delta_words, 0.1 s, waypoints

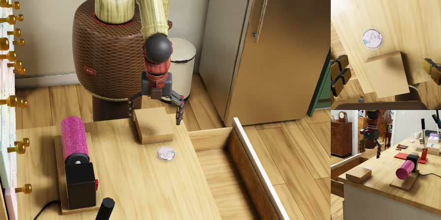R 49 1054 1164, 4 100 2, -100 4 -1, 132. Camera 1186, 5 65 75, 100 -8 0

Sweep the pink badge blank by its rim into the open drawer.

R right 47 down 45 near 10 ccw 7 tipright 1
